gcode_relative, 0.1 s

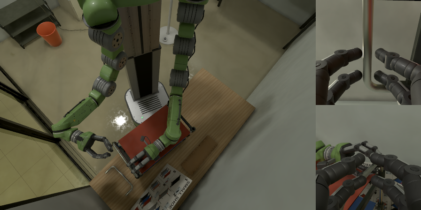R 510 -382 458, 73 68 0, 68 -73 0, 6, tips 18 -12 146, 18 10 146, -18 11 146, -18 -11 146. L 615 -309 412, 28 -96 0, 1 0 -100, 17, tips 19 16 146, 18 -16 146, -18 -17 146, -18 17 146. Base. Camera 663 -226 1303, -31 16 -94, 38 92 3

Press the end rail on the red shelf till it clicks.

T1 G91 G1 X7.8 Y14.4 Z-0.2 A0.0 B-0.2 C3.4 S8.2
T2 G91 G1 X0.0 Y0.0 Z0.0 A0.0 B0.0 C0.0 S19.3
